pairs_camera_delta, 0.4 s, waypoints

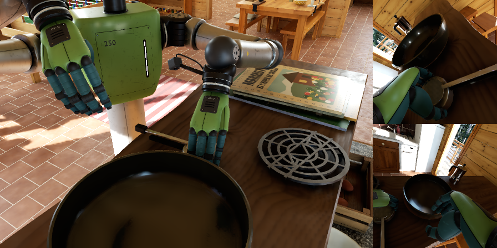R -149 -49 514, 30 76 58, 30 50 -81, 39, tips 15 19 124, 21 73 126, 4 74 125, -12 73 122, -27 76 109. L 33 64 651, 1 83 55, 29 -53 80, 75, tips 15 -3 125, 21 -93 125, 4 -93 125, -13 -88 122, -27 -85 110. Camera 1542, -1 -83 -55

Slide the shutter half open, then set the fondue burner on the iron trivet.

R: position x=+32 y=+28 z=+59 rotation rx=+4.9 ry=+16.3 rz=-7.3 grip=-4 thumb thumb_x=+0 thumb_y=+3 thumb_z=+0 index index_x=+0 index_y=-1 index_z=+0 middle middle_x=+0 middle_y=-1 middle_z=+0 ring ring_x=+0 ring_y=+0 ring_z=+0 little little_x=+0 little_y=+0 little_z=+0 | L: position x=+30 y=-38 z=-27 rotation rx=-0.2 ry=-22.7 rz=-15.0 grip=-15 thumb thumb_x=+2 thumb_y=-39 thumb_z=-5 index index_x=-1 index_y=+25 index_z=-1 middle middle_x=+1 middle_y=+13 middle_z=-1 ring ring_x=+0 ring_y=+1 ring_z=+0 little little_x=-1 little_y=-3 little_z=-1
